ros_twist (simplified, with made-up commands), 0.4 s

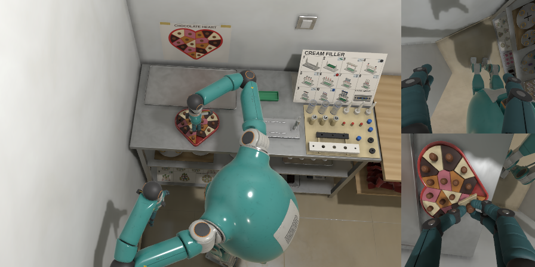R 392 -255 912, 1 -1 -100, -63 78 -1, 6, tips 0 -11 145, 12 13 146, -12 11 146. L 309 208 1023, 0 0 -100, 0 -100 0, 126, tips 0 75 145, 12 -74 147, -12 -74 147. Base. Camera -63 519 2661, 21 -38 -90, -87 -48 0

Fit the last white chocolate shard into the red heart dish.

right_twist: {linear: {x: -0.052, y: 0.048, z: -0.068}, angular: {x: 0.00, y: 0.01, z: 1.30}}
right_gripper: {position: 0.000}
right_thumb: {thumb_x: 0.000, thumb_y: 0.000, thumb_z: 0.000}
right_index: {index_x: 0.000, index_y: 0.000, index_z: 0.000}
right_middle: {middle_x: 0.000, middle_y: 0.000, middle_z: 0.000}
left_twist: {linear: {x: 0.000, y: 0.000, z: 0.000}, angular: {x: 0.00, y: 0.00, z: 0.00}}
left_gripper: {position: 0.126}
left_thumb: {thumb_x: 0.000, thumb_y: 0.000, thumb_z: 0.000}
left_index: {index_x: 0.000, index_y: 0.000, index_z: 0.000}
left_middle: {middle_x: 0.000, middle_y: 0.000, middle_z: 0.000}
cmd_vel: {linear: {x: 0.000, y: 0.000}, angular: {z: 0.000}}
